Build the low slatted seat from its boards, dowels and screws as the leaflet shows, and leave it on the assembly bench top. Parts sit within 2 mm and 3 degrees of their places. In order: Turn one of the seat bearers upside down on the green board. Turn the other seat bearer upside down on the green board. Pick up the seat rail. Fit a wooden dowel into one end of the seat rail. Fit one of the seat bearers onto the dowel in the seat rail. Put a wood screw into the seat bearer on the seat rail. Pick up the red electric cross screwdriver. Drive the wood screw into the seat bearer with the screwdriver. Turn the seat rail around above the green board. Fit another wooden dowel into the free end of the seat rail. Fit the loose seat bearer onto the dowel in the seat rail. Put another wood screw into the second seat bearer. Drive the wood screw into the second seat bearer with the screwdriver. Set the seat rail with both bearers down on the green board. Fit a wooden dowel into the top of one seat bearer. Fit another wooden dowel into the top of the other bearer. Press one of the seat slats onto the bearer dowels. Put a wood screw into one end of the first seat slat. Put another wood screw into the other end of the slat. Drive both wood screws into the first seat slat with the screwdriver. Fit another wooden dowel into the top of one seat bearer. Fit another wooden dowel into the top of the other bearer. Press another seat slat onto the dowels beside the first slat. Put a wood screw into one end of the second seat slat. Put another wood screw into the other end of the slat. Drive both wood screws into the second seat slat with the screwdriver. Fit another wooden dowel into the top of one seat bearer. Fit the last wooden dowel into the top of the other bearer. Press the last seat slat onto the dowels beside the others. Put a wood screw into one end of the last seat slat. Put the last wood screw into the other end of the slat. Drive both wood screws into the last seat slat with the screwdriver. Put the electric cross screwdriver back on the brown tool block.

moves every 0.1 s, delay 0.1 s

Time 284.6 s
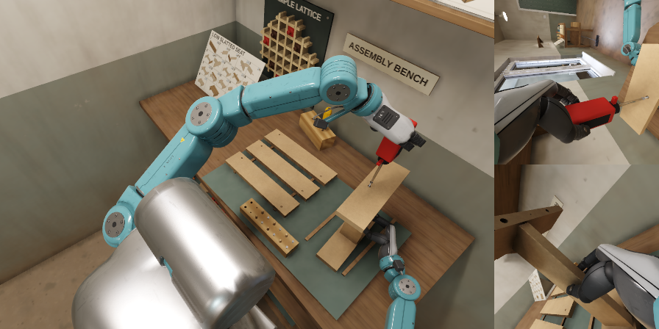C550 R588697360429500570570499571011t512531624i518558625m500558624e572702246 L582611364556568547436499577035t514479624i523428626m506428625e479607369

hold
Rm503483491
Rt500535484i494482492m499485493
Rm497487494 L501509501
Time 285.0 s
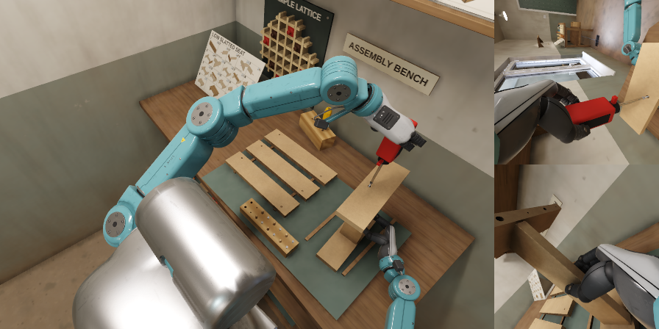C550 R588698360428500570570500572011t515531624i527557625m508557625e572702246 L583611364556568547436499577035t514479624i523428626m506428625e479607369

hold
Rm498485492
hold
hold
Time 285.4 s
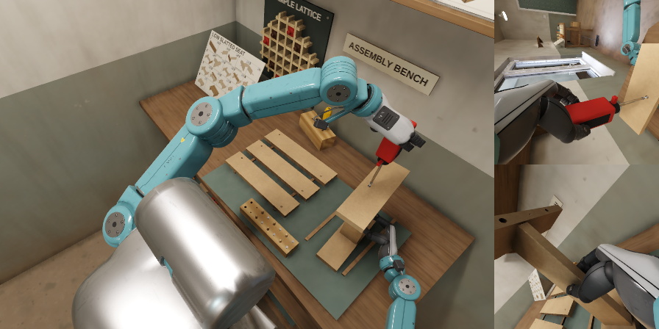C550 R588697360428500570570500572012t512531624i520558625m505558625e572702246 L583611364556568547436499577035t515479624i523428626m506428625e479607369

Rt503535485m501484492
hold
hold
hold
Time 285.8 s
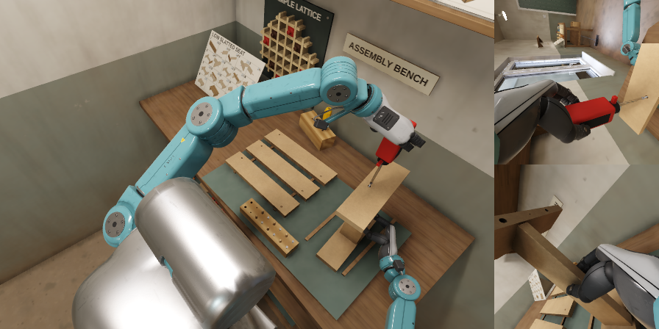C550 R588697360429500570570500571012t512531624i520558625m508558625e572702246 L583612364556568548436499577035t515479624i523428626m506428625e479607370

L502509501
L502510502
Rt504535484m496485493 L502510502
hold
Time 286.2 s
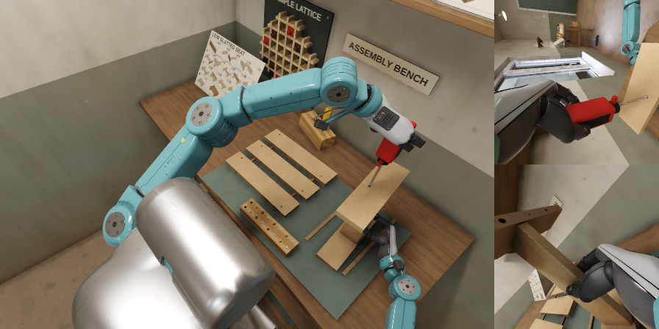C550 R588697360428500570570500572012t512531624i521558625m509558625e572702246 L583612364556568548436499577035t515479624i523428626m506428625e479608370

L502510501
Rm500484491
L502510502
hold
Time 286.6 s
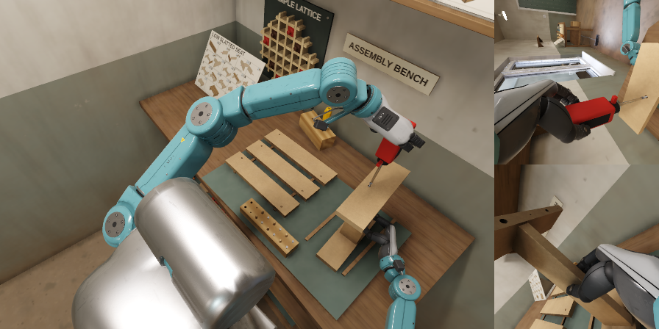C550 R588697360428500570570500572012t512531624i520558625m504558625e572702246 L583612364556568548436499576035t515479624i523428626m506428625e479608370

L503510501
L503511501
hold
hold
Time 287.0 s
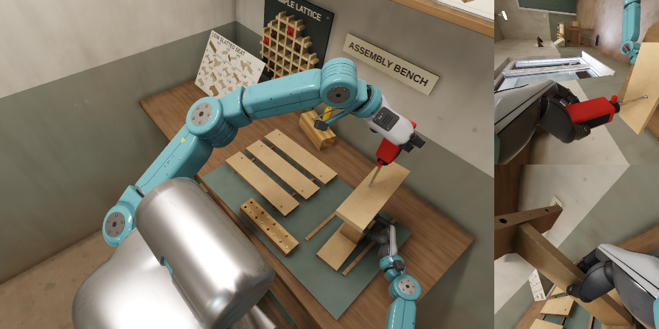C550 R588697360428500570570500572012t512531624i520558625m505558625e572702246 L583612364556568548436499576035t515479624i523428626m506428625e479608370

hold
hold
L502511502
hold
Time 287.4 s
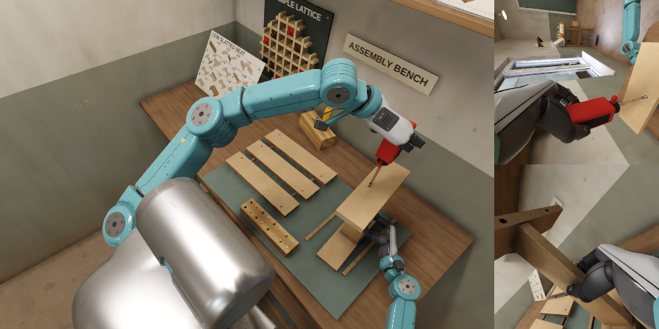C550 R588697360428500570570500572012t512531624i520558625m505558625e572702246 L583612364556568548435499576035t515479624i523428626m506428625e479608370

hold
L502511501
hold
L502511501
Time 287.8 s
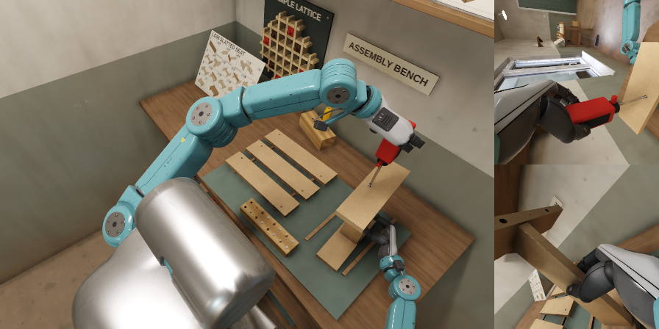C550 R588697360428500570570500572012t512531624i520558625m505558625e572702246 L583613364556568548435499576035t515479624i523428626m506428625e479608370

hold
L502511502
hold
L502511502
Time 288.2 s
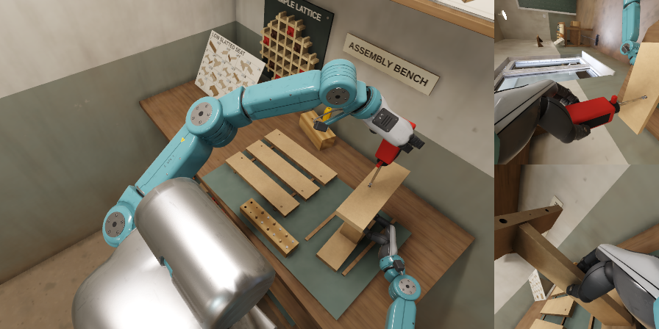C550 R588697360428500570570500572012t512531624i520558625m505558625e572702246 L583613364556568548435499576035t515479624i523428626m506428625e479608370

Rt506535484
L503512501
hold
hold
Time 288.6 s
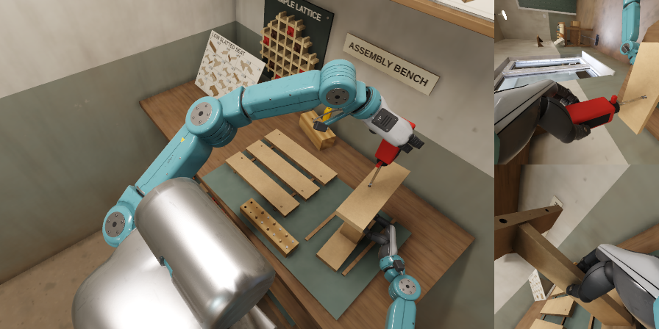C550 R588697360428500570570500572012t512531624i520558625m505558625e572702246 L583613364556568548435499576035t515479624i522428626m506428625e479608371

L502512502
hold
hold
hold
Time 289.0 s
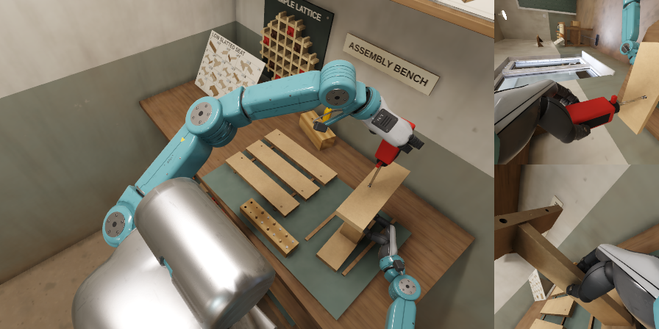C550 R588697360428500570570500572012t512531624i520558625m505558625e572702246 L583613364556568548435499576035t515479624i522428626m506428625e479608371

L503512501
hold
hold
L502512501
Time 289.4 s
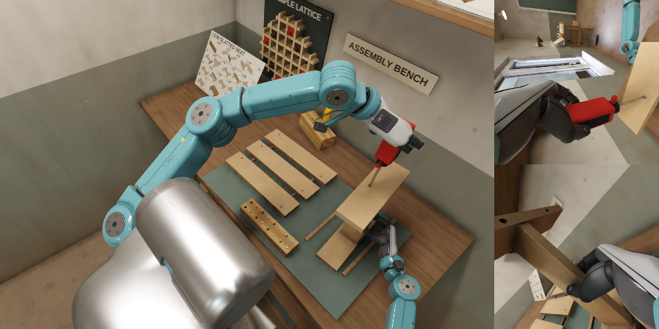C550 R588697360428500570570500572012t512531624i520558625m505558625e572702246 L583613364556568548435499576035t515479624i522428626m506428625e479608371

hold
L502512502
L503513502
hold
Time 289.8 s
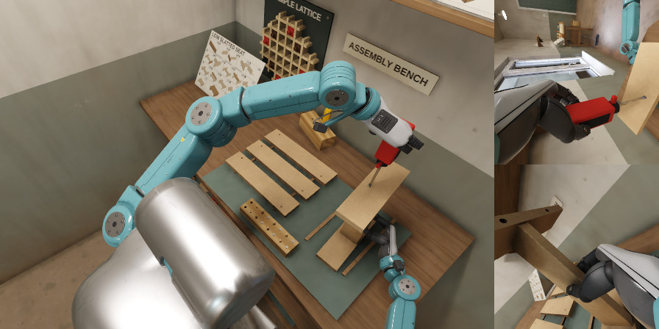C550 R588697360428500570570500572012t512531624i520558625m505558625e572702246 L583614364556568548435499576035t514479624i522428626m506428625e479608371

hold
hold
L502513501
hold
